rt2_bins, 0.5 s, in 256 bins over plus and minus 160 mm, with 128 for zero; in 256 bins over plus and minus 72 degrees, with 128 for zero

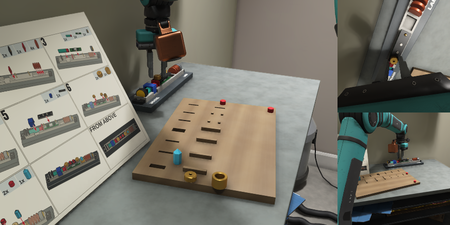R 847 -309 69, 0 0 -100, -60 -80 0, 26. Camera 218 395 358, 58 -71 -40, -77 -64 1

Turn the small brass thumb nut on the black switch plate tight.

0 128 128 128 128 128 125 255
